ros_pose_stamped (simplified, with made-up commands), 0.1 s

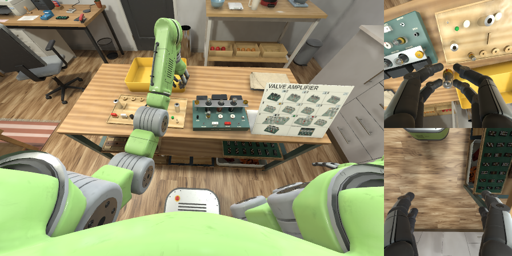R 217 -594 868, 0 0 -100, 100 3 0, 126, tips 18 -74 147, 18 74 147, -18 74 147, -18 -74 147. L 647 93 1019, 18 -4 -98, 26 97 1, 17, tips 19 17 147, 18 -17 147, -18 -18 147, -18 17 147. Base. Camera 101 1 1476, 52 2 -86, 4 -100 0
right_pose: {position: {x: 0.2173, y: -0.5943, z: 0.8683}, orientation: {x: 0.696, y: 0.718, z: -0.001, w: 0.000}}
right_gripper: {position: 0.1261}
right_thumb: {thumb_x: 0.0184, thumb_y: -0.0739, thumb_z: 0.1467}
right_index: {index_x: 0.0184, index_y: 0.0737, index_z: 0.1467}
right_middle: {middle_x: -0.0184, middle_y: 0.0737, middle_z: 0.1467}
right_ring: {ring_x: -0.0184, ring_y: -0.0737, ring_z: 0.1467}
left_pose: {position: {x: 0.6472, y: 0.0929, z: 1.0195}, orientation: {x: 0.129, y: 0.987, z: -0.007, w: 0.092}}
left_gripper: {position: 0.0175}
left_thumb: {thumb_x: 0.0186, thumb_y: 0.0169, thumb_z: 0.1468}
left_index: {index_x: 0.0184, index_y: -0.0166, index_z: 0.1467}
left_middle: {middle_x: -0.0184, middle_y: -0.0177, middle_z: 0.1472}
left_ring: {ring_x: -0.0184, ring_y: 0.0174, ring_z: 0.1468}
base: {forward: 0.0000, left: 0.0000, turn_left: 0.000}

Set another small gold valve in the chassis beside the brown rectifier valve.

right_index: {index_x: 0.0184, index_y: 0.0736, index_z: 0.1467}
right_middle: {middle_x: -0.0184, middle_y: 0.0736, middle_z: 0.1467}
right_ring: {ring_x: -0.0184, ring_y: -0.0736, ring_z: 0.1467}
left_pose: {position: {x: 0.6283, y: 0.0427, z: 1.0207}, orientation: {x: 0.124, y: 0.988, z: -0.011, w: 0.088}}
left_thumb: {thumb_x: 0.0186, thumb_y: 0.0171, thumb_z: 0.1469}
left_index: {index_x: 0.0184, index_y: -0.0164, index_z: 0.1462}
left_middle: {middle_x: -0.0184, middle_y: -0.0106, middle_z: 0.1455}
left_ring: {ring_x: -0.0184, ring_y: 0.0107, ring_z: 0.1448}
